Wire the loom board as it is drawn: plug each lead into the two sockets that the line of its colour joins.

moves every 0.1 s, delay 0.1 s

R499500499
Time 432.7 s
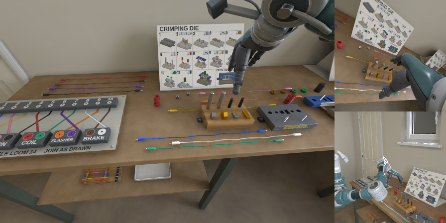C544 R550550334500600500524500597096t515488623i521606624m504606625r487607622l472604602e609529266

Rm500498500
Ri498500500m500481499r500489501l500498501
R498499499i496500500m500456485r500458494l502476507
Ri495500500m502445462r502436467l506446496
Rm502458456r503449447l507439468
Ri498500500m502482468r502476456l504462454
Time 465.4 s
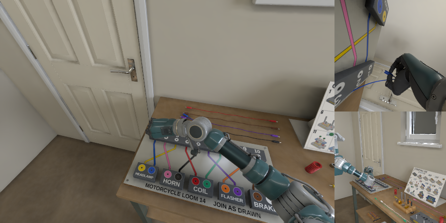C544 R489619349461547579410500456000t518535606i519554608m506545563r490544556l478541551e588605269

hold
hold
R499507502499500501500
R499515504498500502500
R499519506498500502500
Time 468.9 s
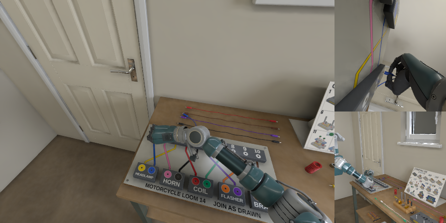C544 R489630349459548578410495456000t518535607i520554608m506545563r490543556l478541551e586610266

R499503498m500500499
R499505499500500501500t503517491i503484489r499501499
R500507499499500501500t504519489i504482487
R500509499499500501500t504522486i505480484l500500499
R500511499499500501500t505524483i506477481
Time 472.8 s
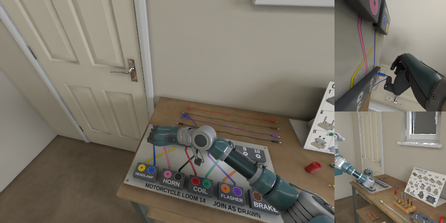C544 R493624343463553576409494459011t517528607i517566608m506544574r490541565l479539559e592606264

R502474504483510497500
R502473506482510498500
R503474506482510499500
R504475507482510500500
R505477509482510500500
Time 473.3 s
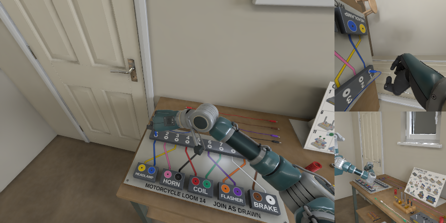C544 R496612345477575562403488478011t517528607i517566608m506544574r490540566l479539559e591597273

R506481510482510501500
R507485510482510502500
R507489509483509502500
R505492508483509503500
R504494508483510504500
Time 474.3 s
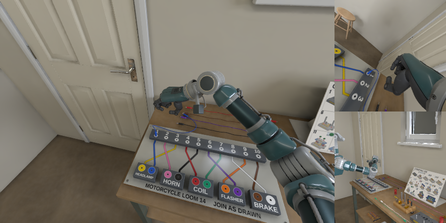C544 R503602352481597513405478524011t517528607i517566608m506544574r490540566l479539559e586586284

R508498509486512507500
R509500510486512508500
R509500510486512508500
R510501510487513508500
R510501510488514509500
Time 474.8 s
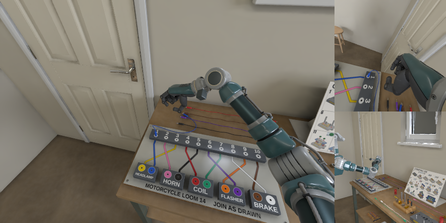C544 R508602357468595493416476549011t517528607i517566608m506544574r490540566l479539559e585587284

R511501511489514509500
R511501511490515508500
R511501511491516507500e507502494
R511502510491516507500
R511501510492517507500
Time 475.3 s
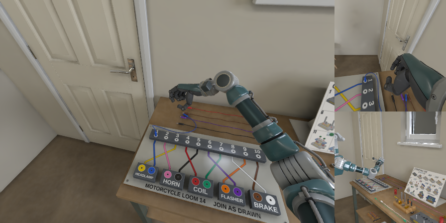C544 R513602362452586486436477573011t517528607i517566608m506544574r490540566l479539559e587589282

R512501510493518506500
R511500510493518505500
R511500510493518504500
R510501510494519503500
R510501509494519502500
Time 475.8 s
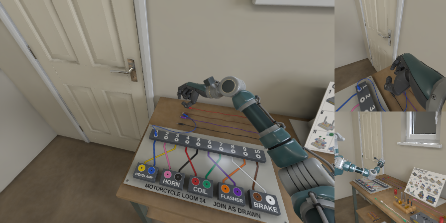C544 R519602368440579491464483592011t517528607i517566608m506544574r490540566l479539559e591590278

R510500509494519501500
R510499509493519500500
R508500509493519499500
R508501509493519499500
R508501509492519499500
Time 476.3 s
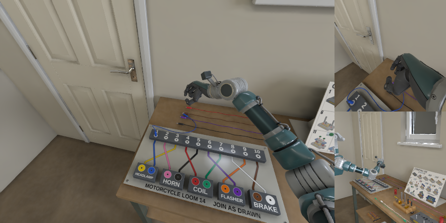C544 R525603374438578504498494600011t517528607i517566608m506544574r490540566l479539559e593589277

R508502508492518499500
R507502508491518499500
R506504507491518499500e494492509
R505504506491518499500
R505505506490518499500
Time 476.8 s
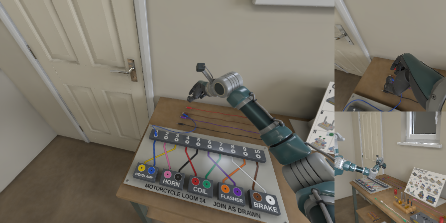C544 R529604379442580512530508595011t517528607i517566608m506544574r490540566l479539559e591586280

R504505505490518499500
R506514507492514499500
R508531510495509500500
R509545509
R504551505
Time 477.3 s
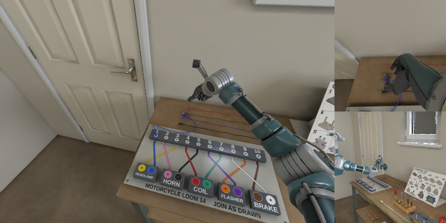C544 R534611383446583515554520582011t517528607i517566608m506544574r490540566l479539559e586585284

R501546501e495517494
R498536499e496512496
R499523499
R499515499
R499508499
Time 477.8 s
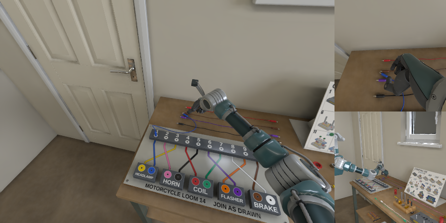C544 R535632384446583515554521581011t517528607i517566608m506544574r490540566l479539559e584593281

hold
hold
hold
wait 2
R496507503500501500500
R492515506499502500500
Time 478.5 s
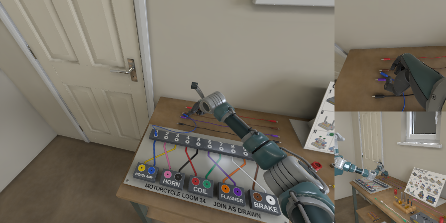C544 R535634384446583515554520581011t517528607i517566608m506544574r490540566l479539559e584594281

R489521508499503500500
R489521508500503500500
R492517504
R495512501
R497511499
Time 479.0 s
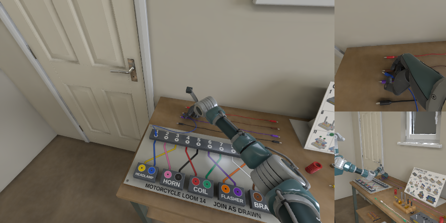C544 R531643388447583517557521579010t517528607i518564606m506544574r490540566l479539559e577596283

R497513499i499502503
R496512498i499504504
R496511497i498506506
Ri498507507
R496511497498500500500i498508508r500500501
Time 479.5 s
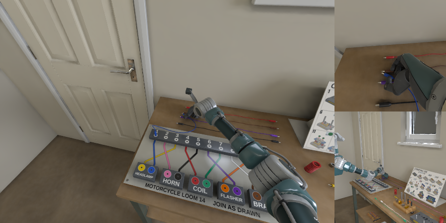C544 R531644389447583518558520579009t517528607i519561603m506544574r490540566l479539559e575597284

R496510497i498509508
R496507496i497510509r501500501
R496504496i497511509
R496499497i497512509
R496494497498500500500i497512507
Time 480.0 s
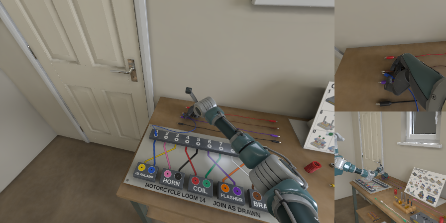C544 R531643389447583518558520579010t517528607i518563607m506544574r491540567l479539559e575597284

R496491496499504500500r499500500
R496490495501509499500
R497490494501512499500i500502500e501499500
R498491494501512498500i501494496
R499493495501510498500i502492495
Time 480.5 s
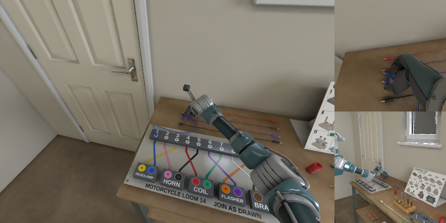C544 R530639387451584525568519571015t517528607i516574613m506544574r490540567l479539559e576596283

R498496496501508499500
R498498498i501496498
hold
hold
hold
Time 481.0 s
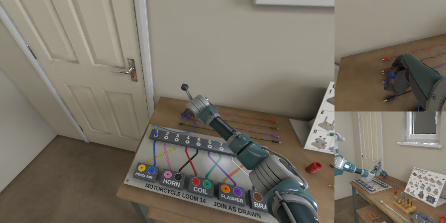C544 R530637386455584530574517565011t517529607i518566608m506544574r490540567l479539559e576597283

Rt498500503i502496501
Rt497516505i504490503
Rt497522504
R499499499t499520503i502490502
Rt499510504i499490501
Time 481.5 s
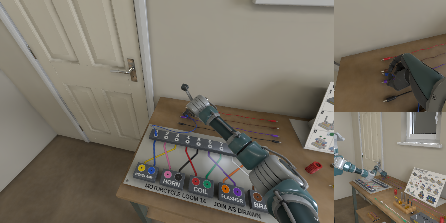C544 R530637386455584530574517565000t514544612i521556611m506544574r490540567l479539559e576597283

Rt499502505i499490500
Rt500501504i499490500
Rt500500504i499490500
Rt500500503i499490499
Rt500500502i499492500
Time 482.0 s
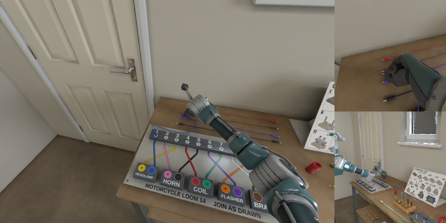C544 R530637386455584530574517565000t511543620i520549617m506544574r490540567l479539559e576597283

Rt500499502i500496501
Rt501498502i500499502
Rt509496502i501506504
Ri501510505
Ri500510505
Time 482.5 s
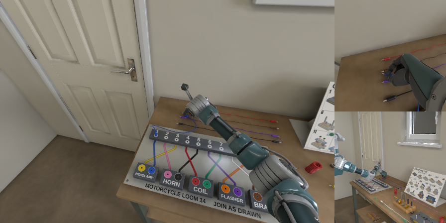C544 R530637386455584530574517565000t514538624i521550621m506544574r490540567l479539559e576597283

Ri500506503
hold
hold
hold
hold
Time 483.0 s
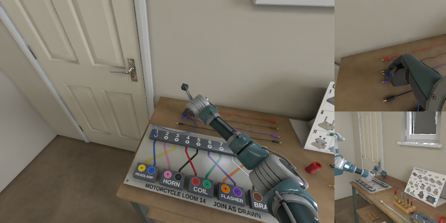C544 R530637386455584530574517565000t518537625i521558625m506544574r490540567l479539559e576597283

hold
hold
Ri500498500
hold
hold
hold
